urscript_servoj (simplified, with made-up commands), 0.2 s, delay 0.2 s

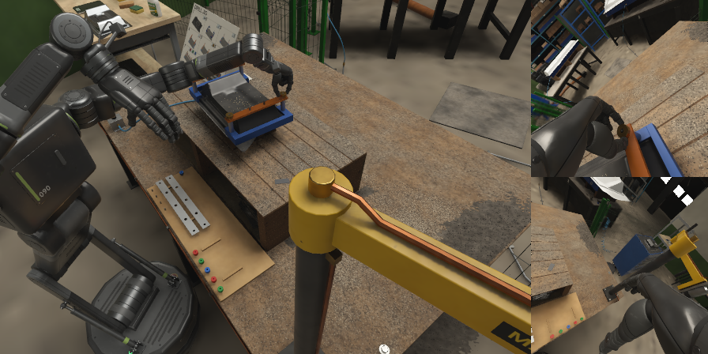R joints 130 3 -80 71 -90 101 -111, 431 71 639, 0 0 -100, 100 0 0, 96, tips 15 -12 123, 21 106 124, 4 106 125, -13 107 122, -28 104 102. L joints 82 59 -53 56 42 -85 42, 545 633 396, -1 0 -100, -58 -81 0, 10, tips 12 -30 124, 18 -66 126, 6 -44 74, -10 -41 67, -21 -40 60. Torso joints 377. Base. Camera 885 -399 1090, -27 63 -73, 94 33 -5
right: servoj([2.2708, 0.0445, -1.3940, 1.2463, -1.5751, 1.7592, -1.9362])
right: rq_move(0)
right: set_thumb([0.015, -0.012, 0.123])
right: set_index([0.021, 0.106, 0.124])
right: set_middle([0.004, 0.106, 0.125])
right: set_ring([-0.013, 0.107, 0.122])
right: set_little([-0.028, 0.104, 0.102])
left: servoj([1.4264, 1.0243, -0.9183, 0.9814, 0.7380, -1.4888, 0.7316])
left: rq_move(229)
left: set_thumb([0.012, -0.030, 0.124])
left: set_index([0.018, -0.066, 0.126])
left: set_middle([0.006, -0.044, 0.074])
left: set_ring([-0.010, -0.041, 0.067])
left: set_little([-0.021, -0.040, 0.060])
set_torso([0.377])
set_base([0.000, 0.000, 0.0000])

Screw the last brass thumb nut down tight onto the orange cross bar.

left: rq_move(255)
left: set_thumb([0.004, -0.042, 0.124])
left: set_index([0.026, -0.055, 0.124])
left: set_middle([0.006, -0.044, 0.075])
left: set_ring([-0.010, -0.041, 0.066])
set_base([0.000, 0.000, -0.0001])
